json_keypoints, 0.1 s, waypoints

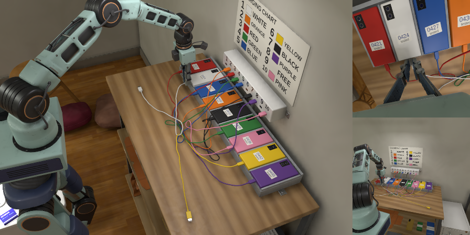R 620 314 59, 8 1 -100, 10 -99 -1, 11. Base. Camera 240 -873 1087, 19 68 -71, 96 -28 -1
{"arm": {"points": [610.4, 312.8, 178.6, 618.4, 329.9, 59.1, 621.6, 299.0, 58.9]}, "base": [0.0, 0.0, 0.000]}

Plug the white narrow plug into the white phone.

{"arm": {"points": [608.6, 313.3, 179.7, 614.9, 334.8, 60.0, 618.8, 293.8, 60.0]}, "base": [-0.4, -0.5, 0.000]}
